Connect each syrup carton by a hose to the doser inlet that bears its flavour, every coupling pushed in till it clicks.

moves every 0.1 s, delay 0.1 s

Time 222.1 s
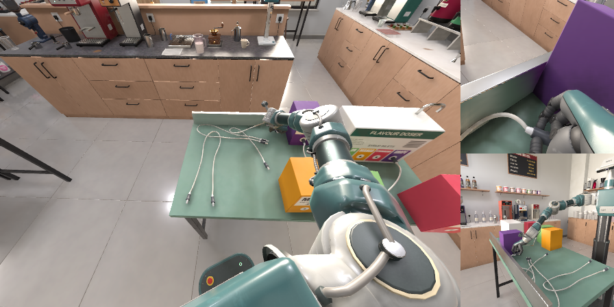C553 R566666422490596526592500538002t518535606i519559607m506545563r490543556l478542551e563575329

hold
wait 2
R499498497
hold
hold
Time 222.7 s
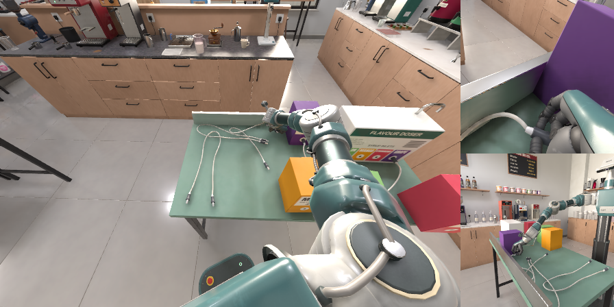C553 R566666422490596526592500538002t518535606i519559607m506545563r490543556l478542551e562575330

hold
R499500493500501500500
R499503487499502500500
R500507480498502499500
R500510476497502499500
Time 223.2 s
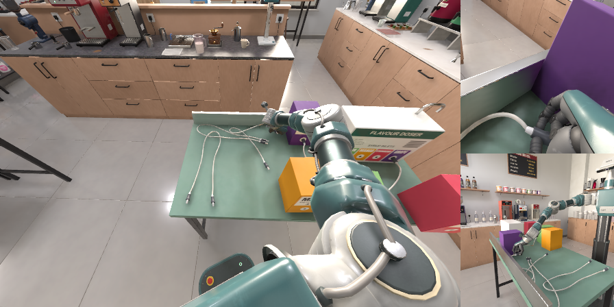C553 R566666420490596525593500537002t518535606i519559607m506545563r490543556l478542551e564575329

R500511474497503499500
R500511474497504499500
R499509478497503499500
R500506484498502499500t502507497i501492495
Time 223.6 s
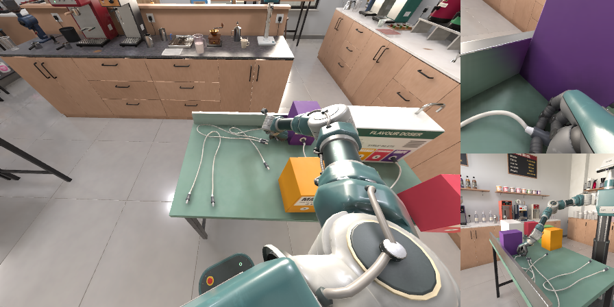C553 R566671410492597522594500533002t518535606i519559607m506545563r490543556l478542551e568574328

R499503491t500502499i500497499
Rt500499500i500501500
R499499498t500499500
Rt500498500i500502500
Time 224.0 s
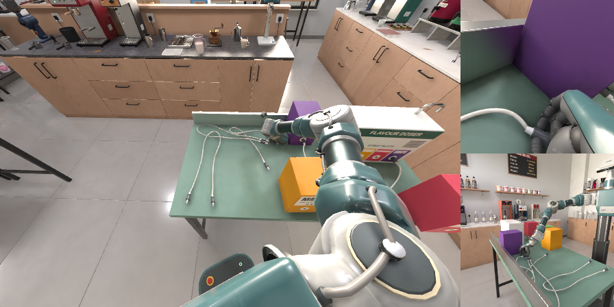C553 R566673406494598520595500531004t518534606i518560607m506545563r490543556l478542551e569574328

Rt500497501i500502500
Rt500494501i500506499m500499502r500499501l500499501
Rt500493500i499507500m500499505r500499502
Ri499505500m500500506r500498506l501498505
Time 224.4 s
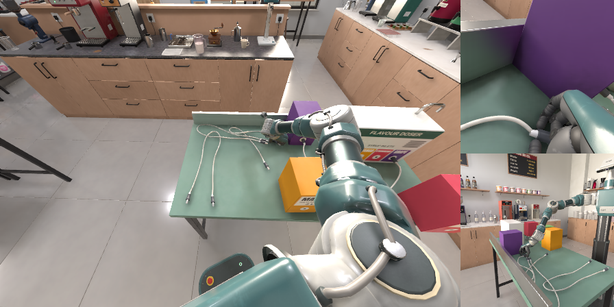C553 R566673406493598520595500531008t517531607i518563607m506545563r490543556l478542551e569574328

Rm500500506l501499503
Rm500500506r500497507l501499506
Rm500499505r500499508l500499504
Rr500499507l500499504
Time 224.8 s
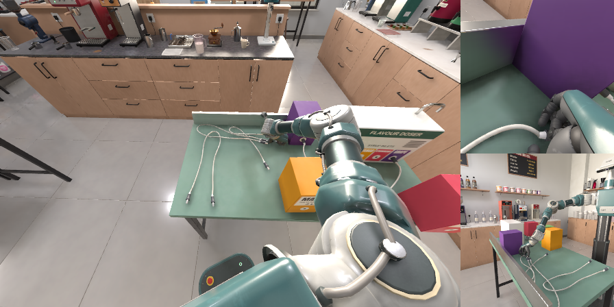C553 R567673406494598520595500531016t518525606i517568607m506544570r490540562l479540555e569574328

Rr500501506
Rm500500501
hold
Rr500501500
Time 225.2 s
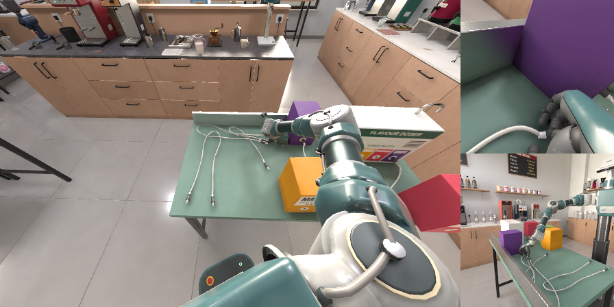C553 R567673406494598520595500531016t518525606i517568607m506544574r490540570l478539559e569574328

Rr500500498
R500496499t500503500i500498500m500500499r500500496
R500492499t500506499i501495499m500500497l501501498
R499484499500499500500t500509497i501492497r500500497
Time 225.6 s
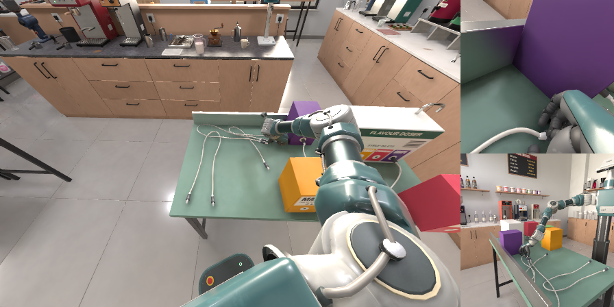C553 R567673406494598520595500531015t518526606i517568607m506544574r490540568l478539559e569574328

R498478498500497500500t500499500i500501500m500500501r500500499l500500501
R496478496500492500500
R493481494499487500500i499505502
R489487492499480500500
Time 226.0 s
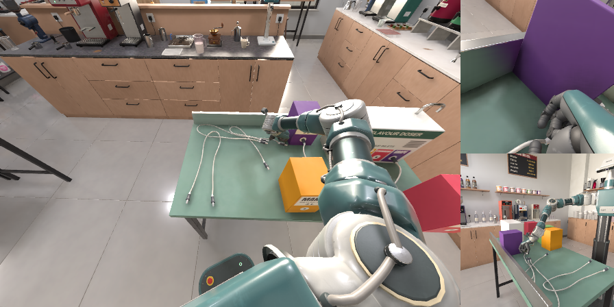C553 R566666406493598519593500536010t518529605i518565607m506544573r490540566l479539559e574569326

R486491491500475500500e521495489
R485494490500473500500
R485494490500472500500
R484494490499472499500
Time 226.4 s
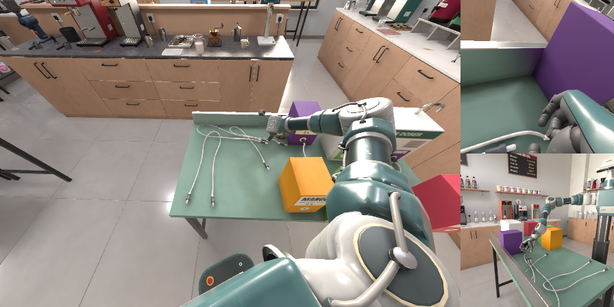C553 R561662403488598515577500564014t518527606i517567607m506544574r490540566l478539560e582565322

R484494490499473499500
R486497491500476500500
R488500492500479500500
R492503494500486500500e505503495
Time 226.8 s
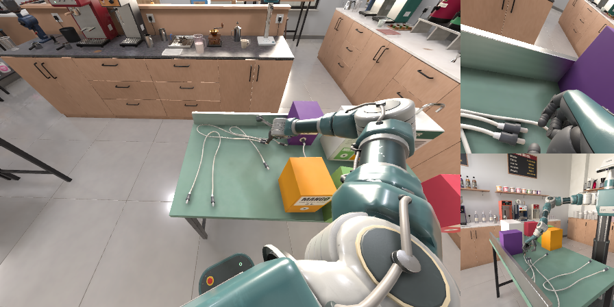C553 R554661399485598508547500588014t518527606i517567607m506544574r490540566l478539560e588563318

R495503496500492500500e502507498
R498503497
hold
hold
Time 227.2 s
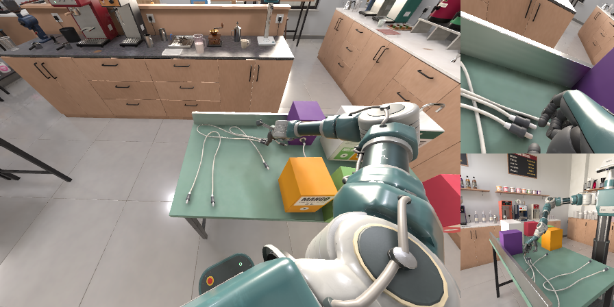C553 R552662398484599505534500594014t518527606i517567607m506544574r490540566l478539560e589564317

hold
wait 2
R501500499
hold
hold
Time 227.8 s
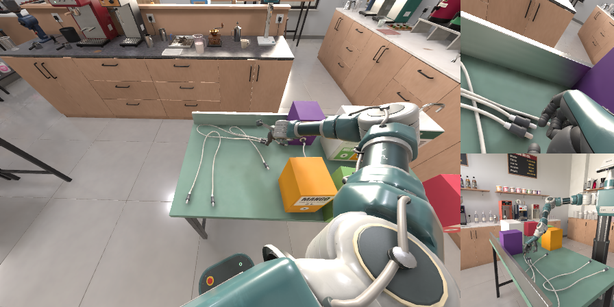C553 R552662398484599506534500594014t518527606i517567607m506544574r490540566l478539560e589564317

hold
R491504500500497500500
R484510502501495500500
R480516503501494500500
R482517502500495500500
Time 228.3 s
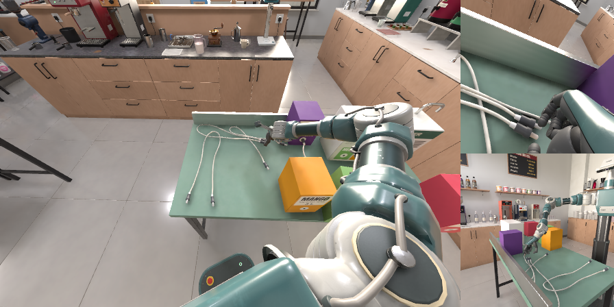C553 R549664399483598505530500595014t518527606i517567607m506544574r490540566l478539560e587565319

R488515500500497500500
R495511499
hold
R500502498i500500501
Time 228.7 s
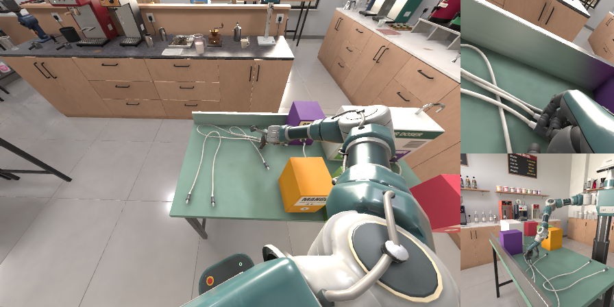C553 R544671399483598504526500597014t518527606i517567607m506544574r490540566l478539560e583569321

hold
hold
R498501492500502500500
R495502485499505500500i499501502
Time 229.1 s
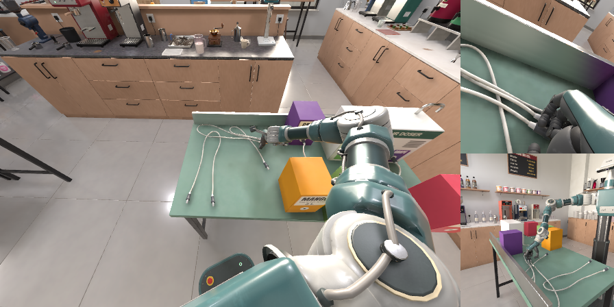C553 R544671400483598505526500597013t518527606i518566607m506544574r490540566l478539560e583570321

R492502477499507500500
R490502474499507500500i499502502
R492501475500507500500
R496497480500506500500
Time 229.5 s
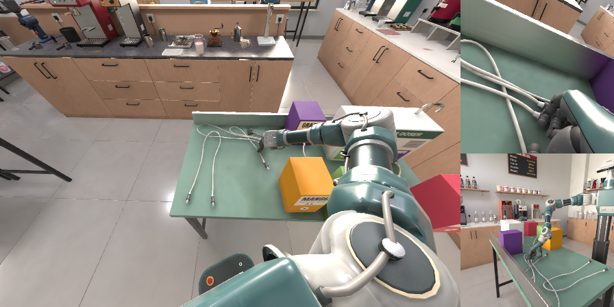C553 R542672393483598506534500594014t518527606i517567608m506544574r490540566l478539560e585570320

R504493489500504500500
R510492496i500499499
R508495500
hold
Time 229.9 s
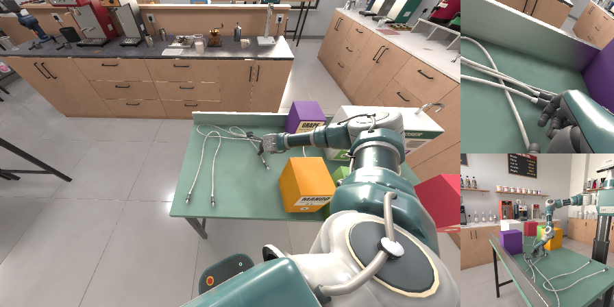C553 R543670388484598507539500592014t518527606i517568609m506544574r490540566l478539560e588570318

R500499499
hold
R500498499
R501497505500494500500
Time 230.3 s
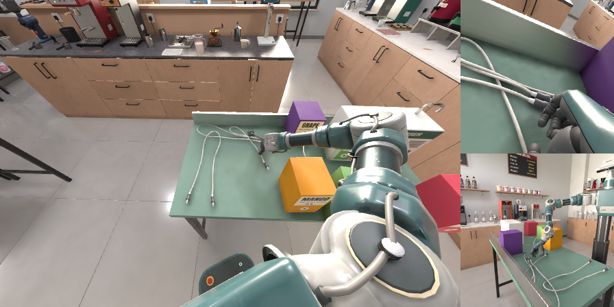C553 R544670388484598507539500592014t518527606i517567608m506544574r490540566l478539560e588569317

R502496513500488500500
R503495520500484500500
R503495522501483500500e491495509
R503499521501487500500e488498510
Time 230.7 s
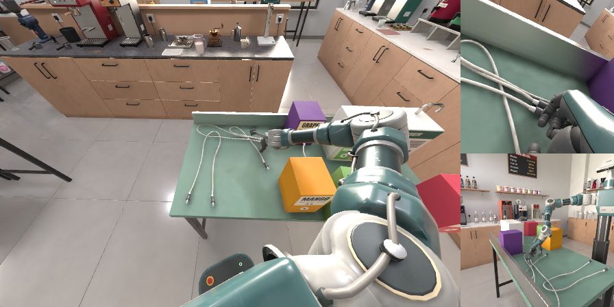C553 R544669393483599504526501597014t518527606i517567608m506544574r490540566l478539560e588568318

R502503517e488504508
R501507509500498500500e491510505
R500508501
R500506498
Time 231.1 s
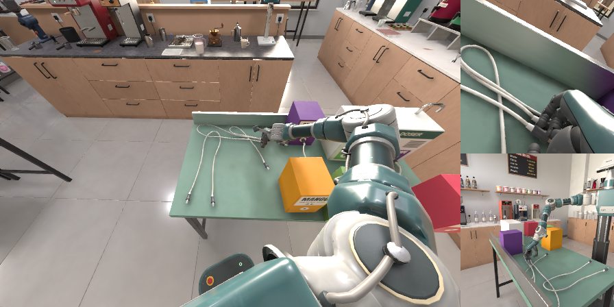C553 R545670400483598502514500599014t518527606i517567608m506544574r490540566l478539560e584568320

hold
hold
hold
R499501495
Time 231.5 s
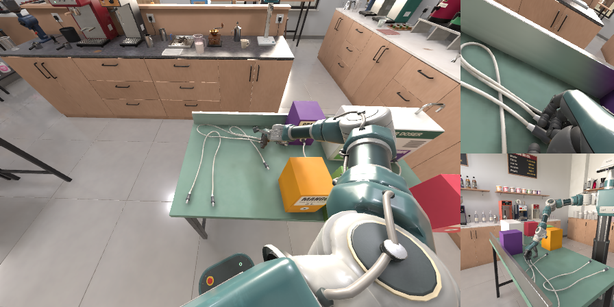C553 R546671401483598502514500599013t518527606i517567607m506544574r490540566l478539560e583570321

R499502493
R499503490i500501501
R499504488
R499505485
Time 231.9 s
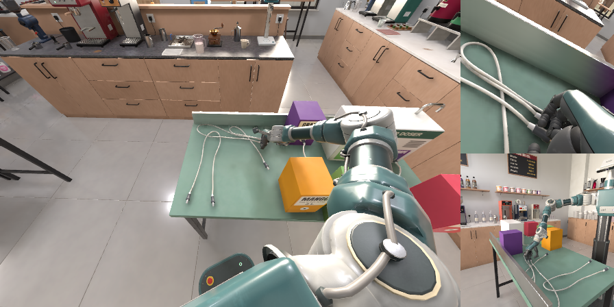C553 R545671399483598503514500599013t518527606i518566606m506544574r490540566l478539560e585570320

R499506484i499502503
R499506484
R500506487i499503504
R501507490i499502503
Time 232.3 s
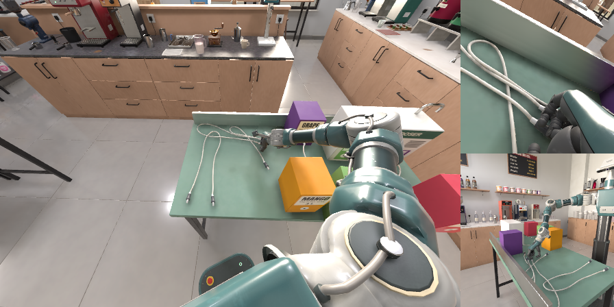C553 R544671395483598503514499599013t518527606i518566606m506544574r490540566l478539560e587570318

hold
Ri498504503
R502505497
R502505497499501499500
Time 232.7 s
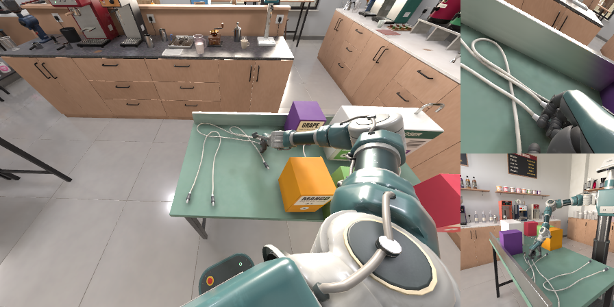C553 R544672393483598503513499599013t518527606i518566607m506544574r490540566l478539560e588571318

Ri498504503
hold
hold
R502500497
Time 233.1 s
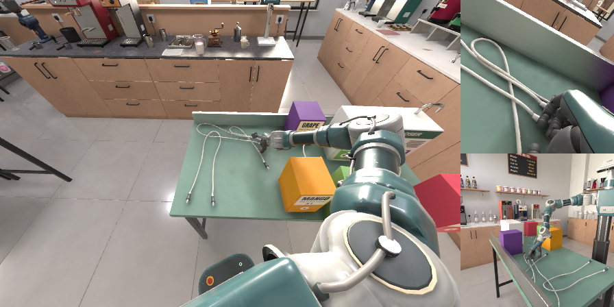C553 R544672394483599504514498599013t518527606i517567608m506544574r490540566l478539560e588571318

R501492498498501500500
R503484500498504502500i499503502
R504478501498507503500i500500499
R509476502498510504500i501498498
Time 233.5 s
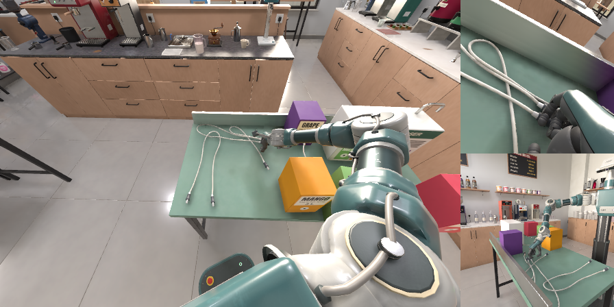C553 R544669393483598503516500599015t518527606i516570610m506544574r490540566l478539560e589569316

R512478503498513506500i501497498
R511483503498512506500
R508488502498509504500
R503493501
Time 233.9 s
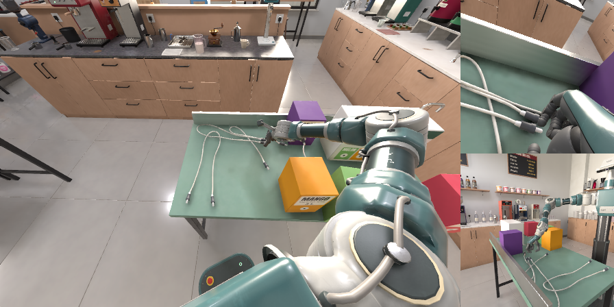C553 R549660395476597503532505595014t518527606i517568608m506544574r490540566l478539560e593565314

R501497500500502500500
R500499499
R499500498500500500500
R499499498
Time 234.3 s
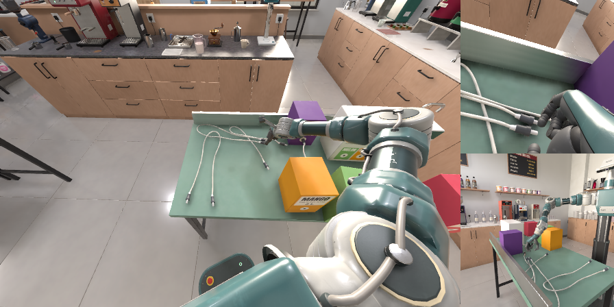C553 R550659395475597503536506593014t518527606i517567608m506544574r490540566l478539560e593564314

hold
hold
Rt500499503i499502504
Rt500491512i497512513
Rt501480517i497527516
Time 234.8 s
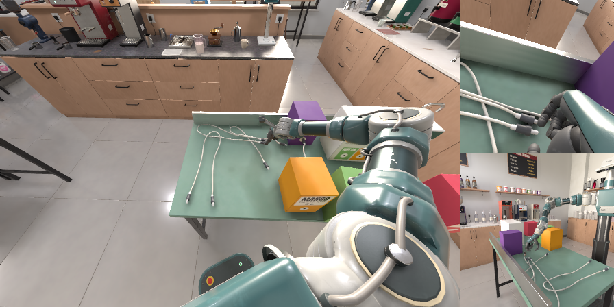C553 R550659395474597503535506593015t518526608i517569611m506544574r490540566l478539560e593564314

Rt499469514i499530511
Rt499471506i501525503
hold
Rt498492499
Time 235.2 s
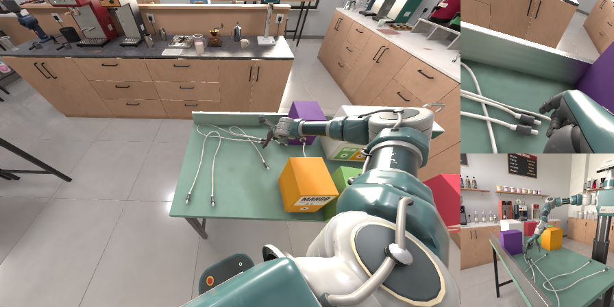C553 R550659395474597503535506593064t517494624i515603624m506544574r490540566l478539560e593564314

Rt498496499
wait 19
Rt500502501i500497501
R498500500500499500500t500511502i499489502
R497501501501498500500t500517501i499484501
R495503503501495500500t500512501i500486501
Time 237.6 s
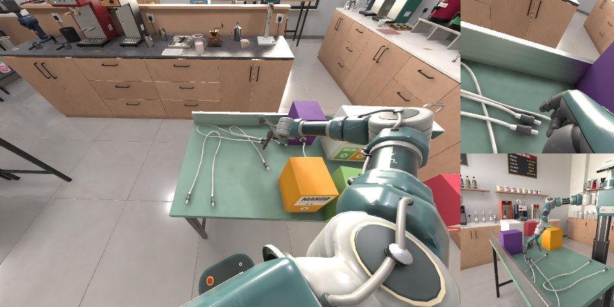C553 R549659395474597503535506594068t515490624i515601625m506544574r490540566l478539560e593564314

R492504505501493500500t500508500i500490500
R491504506501493500500i500489500
R492504505501493500500t500501498i500490500
R494503503500494500500t500507499i500490499
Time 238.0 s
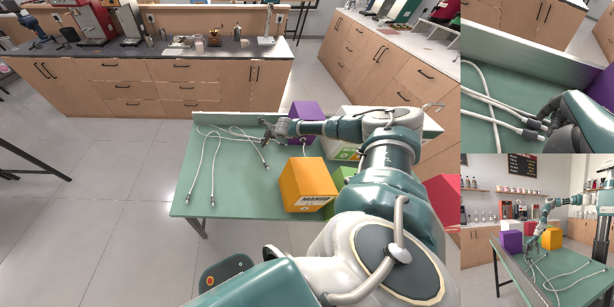C553 R547660398474597502527505596045t515504625i515585626m506544574r490540566l478539560e591565316

R495502501500496500500t500510500i500488500
Rt500511500i500488500
R498499499t500511500i500495500
Rt500510500i500496500
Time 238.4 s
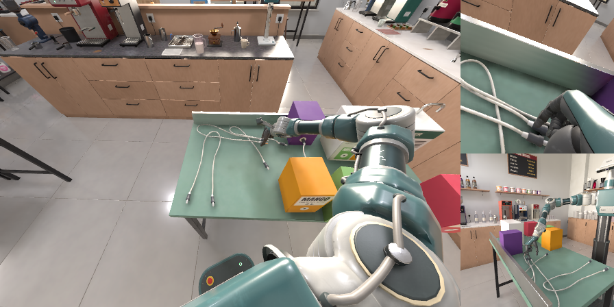C553 R545662399474597500521505598029t515513625i515571626m506544574r490540566l478539560e589566317

Rt500510500
Rt501500500i500496500
Rt501506499i501490498m500500499r500500499l501500498
R499500498t500504500i500499500m500500501r500500501l501500500
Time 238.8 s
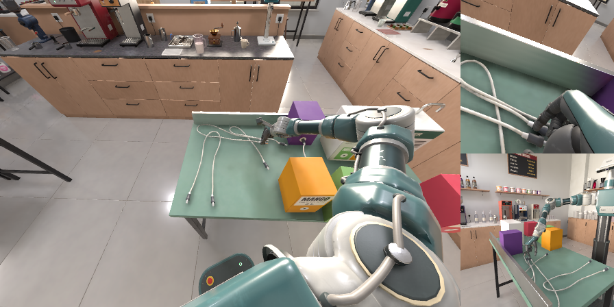C553 R545662399474597500521505598017t515523625i515567626m506544574r490540566l478539560e589566317

R500502498t500507499i501496499m499500500r500500499
R500506498t499502500i499505501m500500501r500500501l500500501
R499509497
R499511497
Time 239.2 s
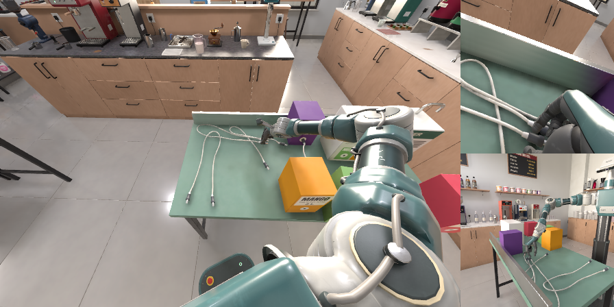C553 R545663399474597501521505598010t515528624i516562625m506544574r490540566l479539560e588567317

R500509497501500501500
R500507498i500501500
R500504498
hold
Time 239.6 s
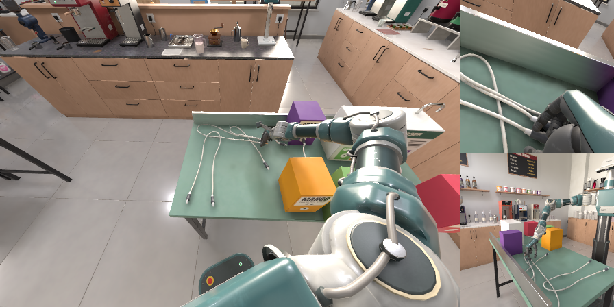C553 R545667399473596501521505598012t515527624i515566626m507544575r490540566l479539560e588569318

hold
hold
R499501496
R499501494500500501500
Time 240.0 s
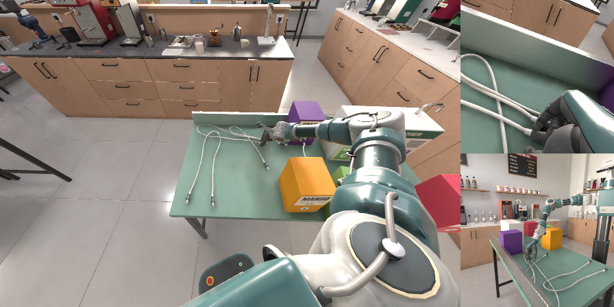C553 R545667399473596501521504598012t515527624i515566625m507544575r490540566l479539560e587569318

R499503492
R499504490500500500500
R499505488
R499506487
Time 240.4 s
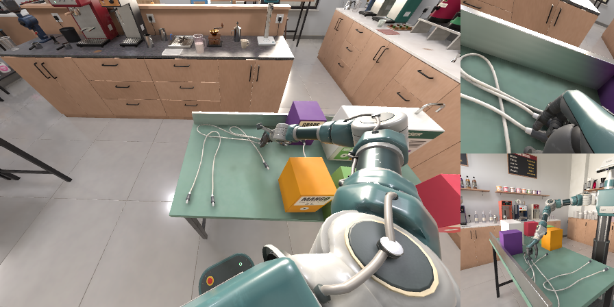C553 R545667397472596502521504598013t515527624i515568626m507544575r490540566l479539560e589570317

R499507488
R500508489t500502500i499498499
R500508491t500504499i500493498m500500499r500500499l500500499
Rt501509498i501487497m500500497r500500497l500500498
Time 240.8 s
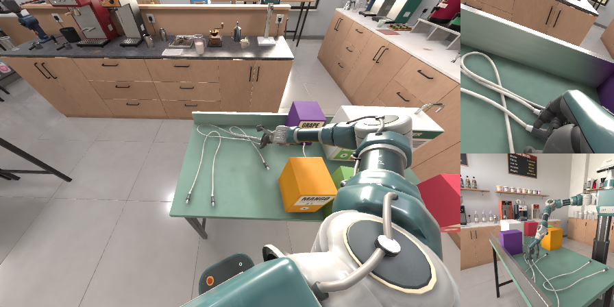C553 R544667396472596503521503598015t515528624i515572626m507544575r490540566l479539560e590570316

Rt501509498i501485498l501500497
Rt501504499i501493499m500500497r500500497
Rm500500497r500500497l501500497
Rt500498500m500500497
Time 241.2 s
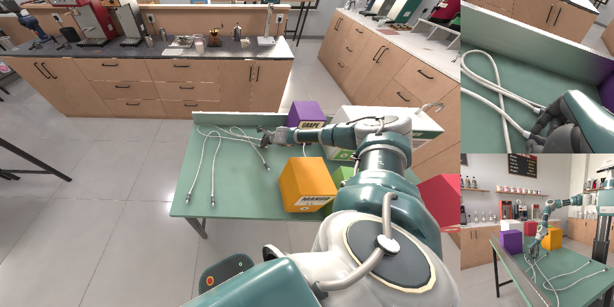C553 R545668395472596502521504598000t516536622i516559623m507544571r490540563l479539557e590570315

Rm500500497r500501498l500501498
hold
hold
hold
Rm500500501
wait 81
R499501497
R500500498500501500500t500499501i500500501r500500501l500500501
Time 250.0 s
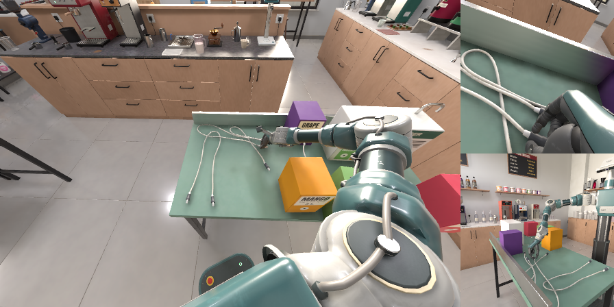C553 R545669394472596502521504598003t516534622i516561623m507544569r490541561l479540555e590570315

R501503497500506500500t499496501i499503501m500500502r500500502l500500502
R502505497500510500500t499494502i499505502m499501503r500499505l500500503
R501503498500508500500t500494501i499505501m499501504l500500503
Rt500496501m500500502r500500502
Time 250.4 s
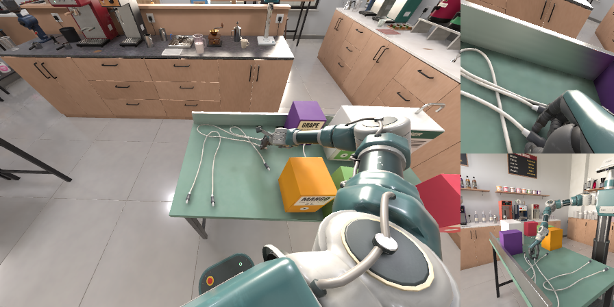C553 R545670394472596504528504596007t515531623i516563625m507544570r491540563l479540556e590571315

Rm500500502r499500501
Ri499503501l500499501
Rt500504500i499501501m500499502
Rt500506500i500498501
Ri500497500
